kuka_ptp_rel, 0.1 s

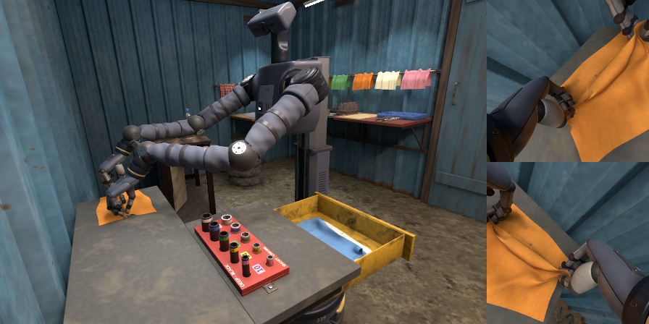R joints 59 12 -48 52 39 -57 10, 738 -104 842, 2 0 -100, 95 31 2, 0, tips 16 29 123, 24 44 123, 5 42 123, -10 42 56, -22 41 51. L joints 54 13 -55 64 25 -64 40, 698 80 817, 0 0 -100, -100 5 0, 0, tips 17 -40 122, 23 -55 125, 6 -55 123, -10 -43 56, -22 -42 51. Torso joints 684. Base. Camera 600 961 1207, -34 -89 -29, -93 37 -5

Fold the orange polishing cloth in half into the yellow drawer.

L: PTP_REL {A1 0.09, A2 0.15, A3 0.10, A4 0.44, A5 0.09, A6 -0.41, A7 -0.01}
L: SET_thumb({thumb_x -0.1, thumb_y -1.4, thumb_z 0.4})
